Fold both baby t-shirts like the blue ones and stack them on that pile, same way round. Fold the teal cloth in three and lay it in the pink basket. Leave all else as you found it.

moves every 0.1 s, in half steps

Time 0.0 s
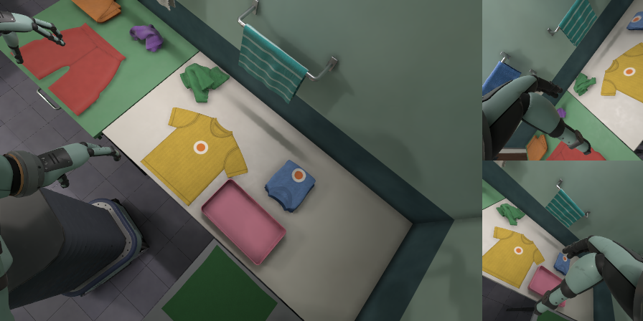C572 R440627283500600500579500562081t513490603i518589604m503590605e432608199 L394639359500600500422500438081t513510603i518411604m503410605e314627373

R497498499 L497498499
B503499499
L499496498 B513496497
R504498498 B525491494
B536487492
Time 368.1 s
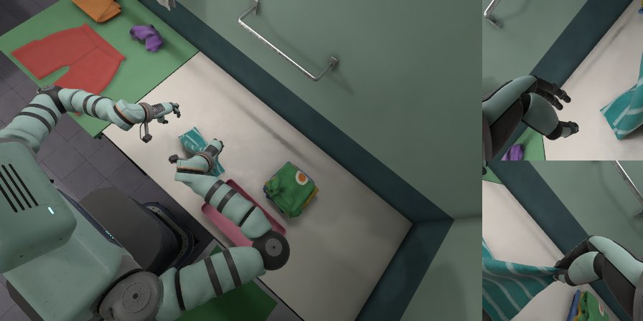C572 R499710325512598517555479581000t511534605i518538604m504540605e534663245 L459719358515598513426519436036t510486604i521438607m502438606e367702361

R518474525500496500500 L518506516497510504500t502501500i498497499m501498500
R524482528502496499500 L521508517497512504500t501499500
R525490530502496499500 L523510516499512503500t501499500
R525496530502494499500 L525510515499512503500i499501500
R523498529504494498500 L526510514499512503500
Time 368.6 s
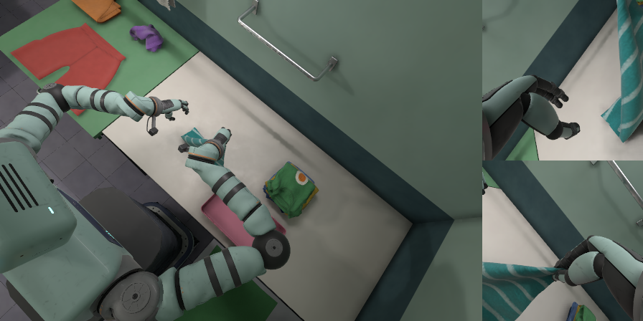C572 R506707333511598518552479583000t511534605i518538604m504541605e533662246 L465722363513599509418516444038t511486604i519435606m503436606e369700362

R523498529504494498500 L526512514499514503500t501499501
R521500526504494498500 L528516513497514504500
R518502520504494498500 L530516512496514502500
R512512507504494498500 L531518510499516503500
R505520497504494498500e501512493 L531518510499516503500
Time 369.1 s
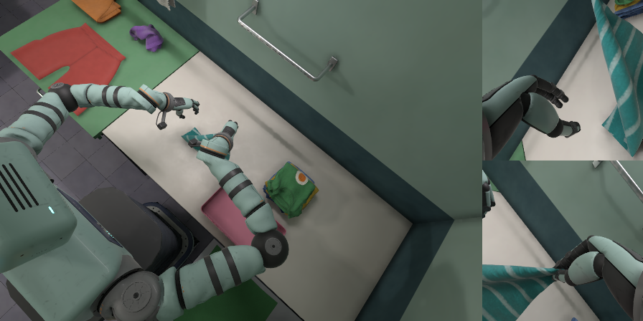C572 R511708340511597521547477585000t511535605i518538604m504541605e533665246 L473727367511599505412512455037t512485605i518436606m503436606e375700362

R506530493504496498500 L527516505499514503500
R505536491502496499500 L521514501499510503500
R505538491502496499500 L518512500498508501500
R507536492 L513508500500508500500
R506528493500498500500 L508506498500506500500
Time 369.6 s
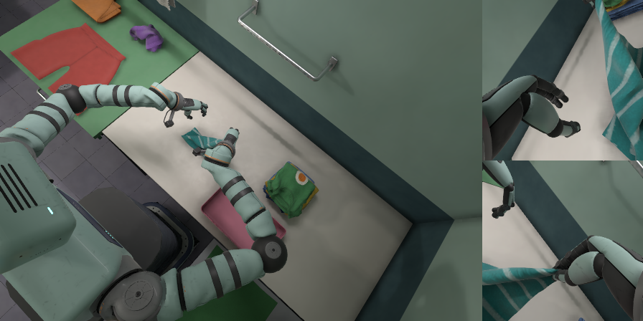C572 R513718339512597523543474586000t511535605i518538604m504541605e534671243 L479732369509600503407509465037t512485605i518436606m503436606e380700361

R502518495 L505502497500504500500
R500508496 L501500497
hold
hold
hold
hold
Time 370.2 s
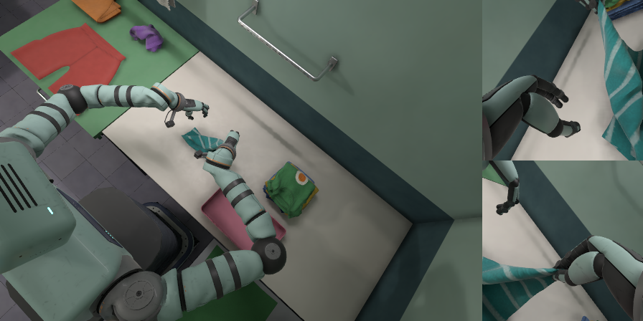C572 R513721338511597523543475587000t511535605i518538604m504541605e534673242 L480733368509600503406509467037t512485605i518436606m503436606e381700361

R495484498500502496500 L496492500502502499500
R489470496501504493500 L491488500501504497500
R487458495501506488500 L486486498502506495500
R485450496500508487500e496474520 L483482497502508495500
R483446497500508487500e495470522 L483478497501508493500
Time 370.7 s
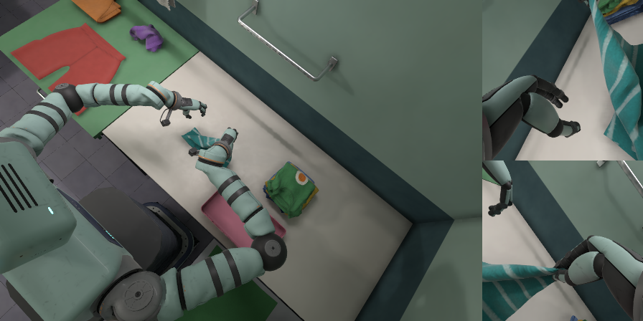C572 R511713337520595523544471585000t511535605i518538604m504541605e533669245 L478730368512599504405512472037t512485605i518436606m503436606e377700362

R485446496500508487500 L483478497501508493500
R485448496500506487500 L483480497501508493500
R485446496500506487500 L485480496501508493500
R487444495500508487500 L486478493501508493500
R487446495500508487500 L486476493503508492500
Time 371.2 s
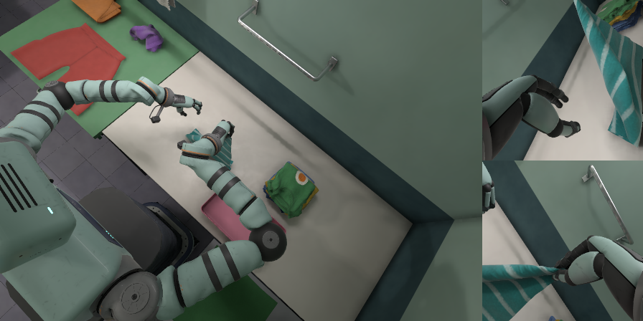C572 R508700337532592522546465582000t511535605i518538604m504541605e531661251 L475726368518598504404519478037t512485605i518436606m503436606e371698363

R487446495499506487500 L486478493503508492500
R489446496499506487500 L486476493501508493500
R489446496500508487500e486464522 L486476493501508493500
R489446496500508487500e485460520 L486476493501508493500
R489446496499506487500 L487476491501508493500
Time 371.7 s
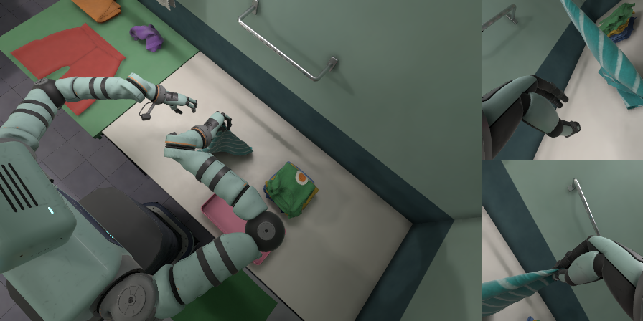C572 R506684336545587519546459578000t511535605i518538604m504541605e528652256 L471719366526596504404527487037t512485605i518436606m503436606e364696363

R491446495499506489500 L489474490501508493500
R491446495499506489500 L490476489501508493500
R492446497499506489500 L491476491500506491500
R493446499499506489500 L491476491498506492500
R493444499499504489500 L492474488501508493500
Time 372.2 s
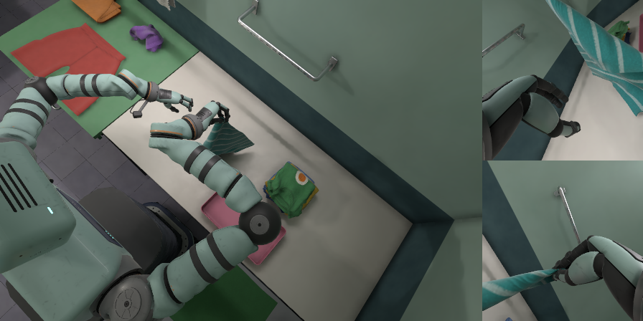C572 R504670336555582515546455576000t511535604i518538604m504541605e523642260 L468713364534594502406534494037t512485605i518436606m503436606e360695363

R494444496499504489500 L490474489501508493500
R496446495499506489500 L490476489500506491500
R494446496499506489500 L492476488500506491500
R495446498499504489500 L493476490499506494500
R496456497 L494480492500506496500
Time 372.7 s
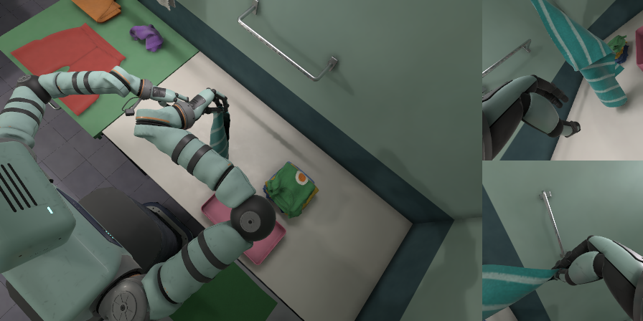C572 R503655336564576512545451575000t510537604i518538604m504541605e518632261 L466707362541591500409541500037t512485605i518436606m503436606e356693363

R498470496500502496500 L497486493500504496500
hold
R500494496
L499496498
hold
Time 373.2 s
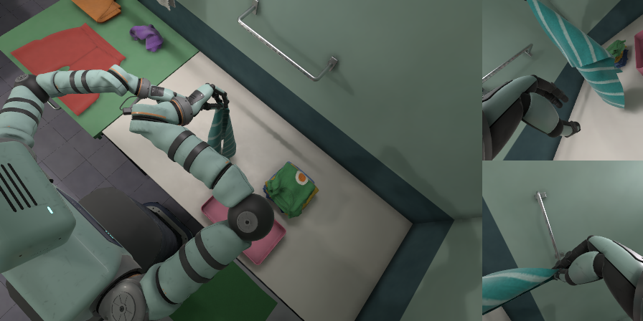C572 R502652336565575511544450575000t510537604i518538604m504541605e517630261 L466705361542591499409542501037t512485605i518436606m503436606e355692363

hold
hold
hold
hold
hold
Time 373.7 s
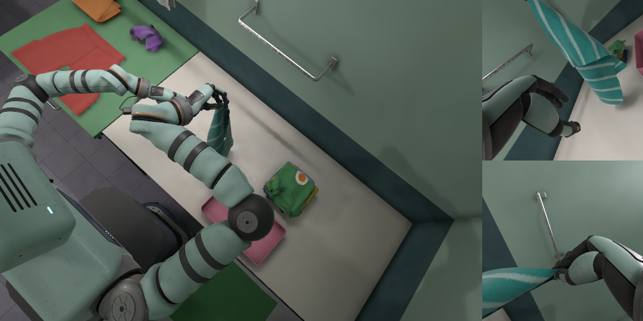C572 R502652336565575511544450574000t510537604i518538604m504541605e517630261 L465705362542591499409542501037t512485605i518436606m503436606e355692363

hold
L500496496
hold
hold
hold
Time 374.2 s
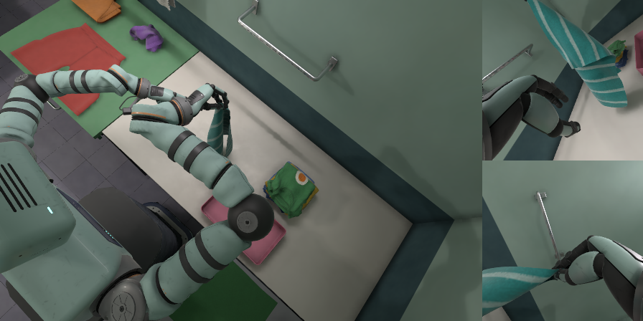C572 R502652336565575511544450574000t510537604i518538604m504541605e517630261 L465705361542591499409542501037t512485605i518436606m503436606e355692363

hold
hold
hold
hold
hold
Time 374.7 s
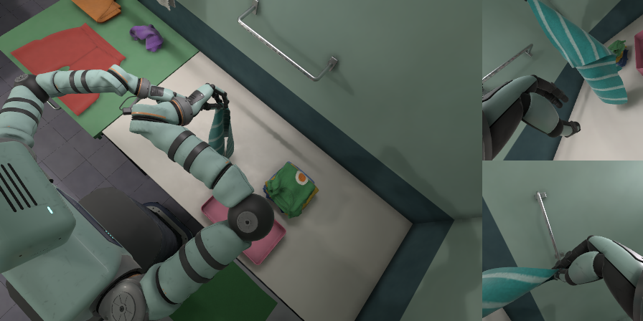C572 R502652336565575511544450574000t510537604i518538604m504541605e517630261 L465705361542591499409542501037t512485605i518436606m503436606e355692363

hold
hold
hold
hold
hold
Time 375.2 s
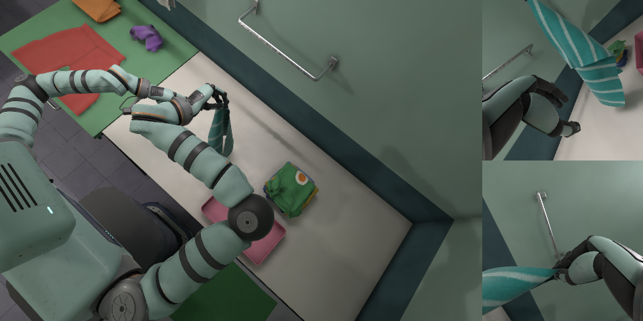C572 R502652336565575511544450574000t510537604i518538604m504541605e517630261 L465705361542591499409542501037t512485605i518436606m503436606e355692363

R500496496500496500500 L502496499498500501500
R502496495500490500500 L504496498495500503500
R502496495500484500500 L506496499490502502500
R503496496500480500500 L509494500488502503500
R505496496502478499500 L509494500486500504500
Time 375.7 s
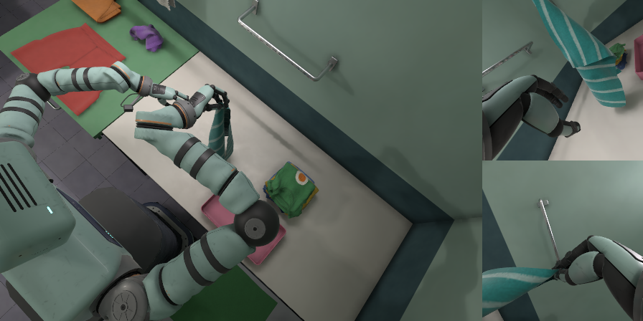C572 R503651336564575517537450578000t510537604i518538604m504541605e521633258 L466705362541591494409541499037t512485605i518436606m503436606e357691364

R504498494502478499500i496478486 L508496498486500504500
R502496495500480500500 L506496499488500503500
R503496496500480500500 L507494501487500501500
R503496496500478500500 L507494501486500502500
R503496496500478500500 L507496501486500504500
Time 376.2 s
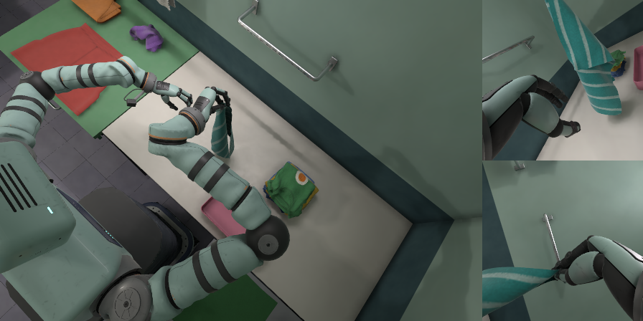C572 R504651336559575531519450585000t510536604i518537604m504541606e528639251 L469704362538590481407537494037t512485605i518436606m503436606e360690365

R503498496500478500500 L509496500488500503500
R503498496500478500500 L509496500487500501500
R505496496501478502500 L509496500486500502500
R503496496501478502500 L506496499487500501500
R503496496500478500500 L507496501487500501500
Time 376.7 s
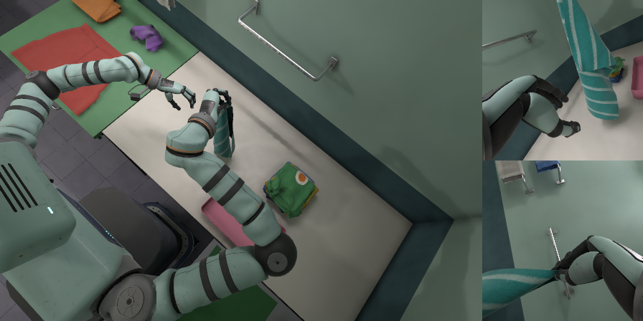C572 R504651336550575543501450587000t509537604i518537604m504542606e532644243 L471704363536588469407534490037t512485605i518436606m503436606e363690366

R503498496500478500500 L507496501487500501500
R503498496500478500500 L507496501487500501500
R505496497500480500500 L509498500486498502500
R504496498500480500500 L509498500485498501500
R504498498501478502500 L507498501487500500500
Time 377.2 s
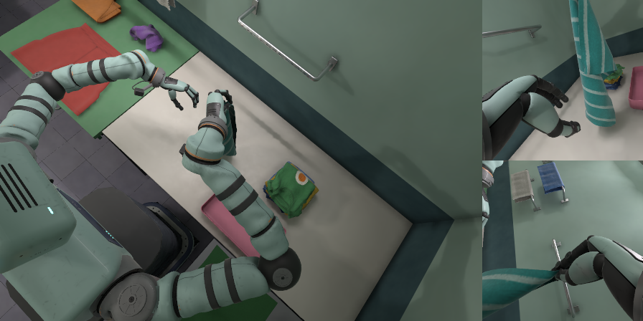C572 R505651336541575552483451585000t509537604i518536603m503542606e535648236 L474704363535584457406531484037t512485605i518436606m503436606e367691366

R504498498501478502500 L506498499487500501500
R503498496500478500500 L506498499487498501500
R503496496500478500500 L505496502488498499500
R504498498500478500500 L505496502488498499500
R504498498500478500500 L504498500488498499500
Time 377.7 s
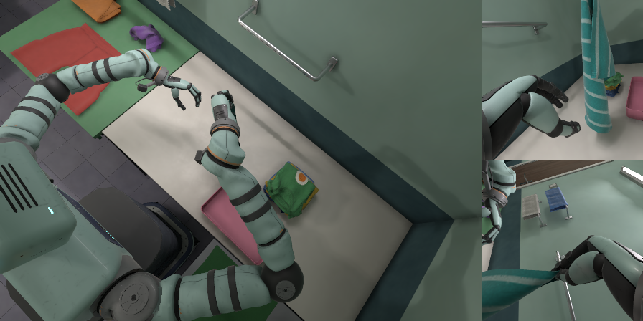C572 R506651336530575558467451581000t509537604i518536603m503542606e536650231 L476704363535579449406529481037t512485605i518436606m503436606e369693365

R504498498500478500500 L506498499488500499500
R504496498500478500500 L507498501487500501500
R504496498500480500500 L507498501487498501500
R504498498501480502500m501485491 L506498499488498499500
R504498498501478502500 L504498500488498499500
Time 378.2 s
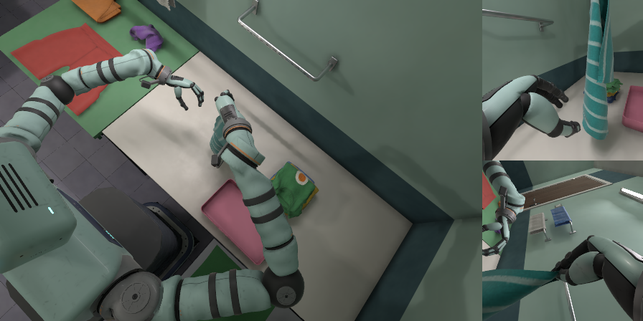C572 R507651337518575563452451572000t508537604i517535603m503542606e537652228 L478704364535572440406526476037t512485605i518436606m503436606e372694365

R502496499502478499500 L507498501487498500500
R502498499502478499500 L509498500486498498500
R502500499500478500500 L508498498484498499500
R504498498500478500500 L510500498482498500500
R502498499500480500500 L514498498482498500500
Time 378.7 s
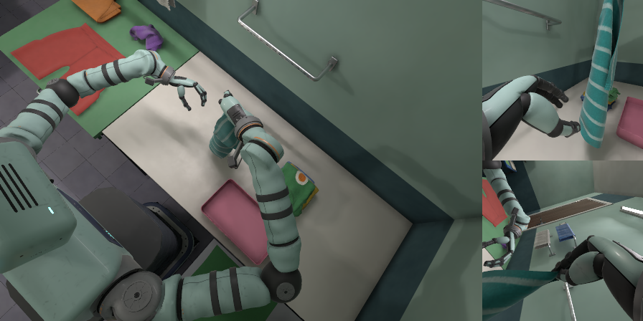C572 R508651337504575566438450561000t508537604i517534602m503543606e537657230 L480704364537562431407523471037t512485605i518436606m503436606e375697364

R500504500500482500500 L516498497482496500500
R499512498500486500500 L515498495484496499500
R498518496500492500500 L515500491487496500500
R498516496501494497500 L514498491489498501500
R499510498 L508496494494498501500
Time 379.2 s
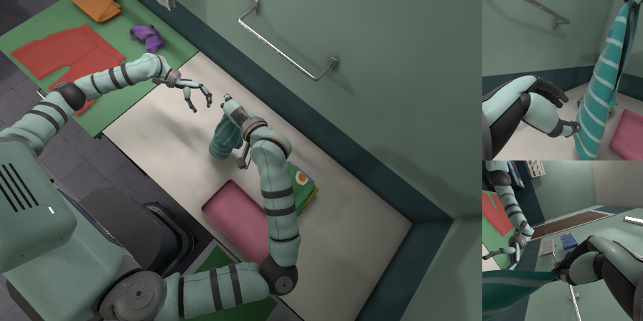C572 R508655337495575566431450552000t508537604i517534602m503543606e537663232 L485704363539551423408518465037t512485605i518436606m503436606e379699362

R497504499500498500500 L503498496
L499498498500500500500
hold
R499496498
hold
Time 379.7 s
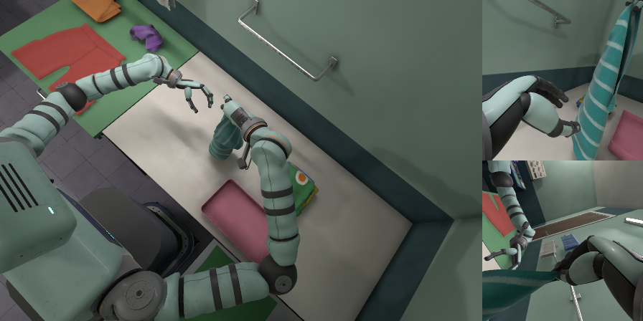C572 R508656337494575566430450551000t508538604i517534602m503543606e537664232 L486704362539549422408517464037t512485605i518436606m503436606e380699362

hold
R497496499 L496498497
hold
hold
L497496499
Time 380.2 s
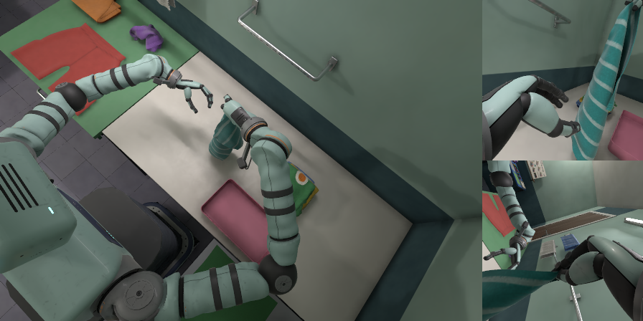C572 R508656337494575566430450551000t508538604i517534602m503543606e537663232 L486704362539549422408517464037t512485605i518436606m503436606e380699362

hold
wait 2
L497496493498494501500t500498500i499502500m501501500
L494494487496488502500t501489498i499508499m501504499
L493494481497482504500t500497500i500504500m500503500
L492494477497478504500t501492498i500506498m500504499
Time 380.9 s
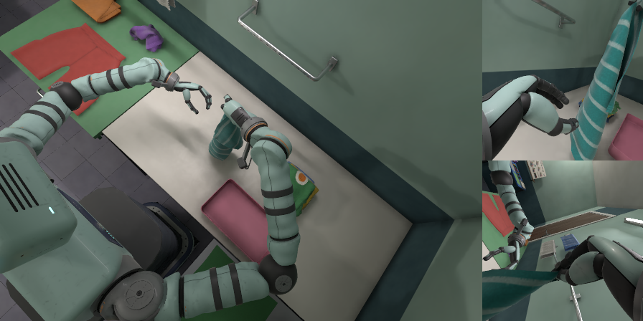C572 R508656337494575566430450551000t508538604i517534602m503543606e537663232 L485704360545549425411515456027t513479604i518441605m504439605e375698363

L493494475495476504500t500502500i500499500m500502500
L494494474495476504500e471470514
L494494474495476503500
L496494473493476503500
L497494470493478503500
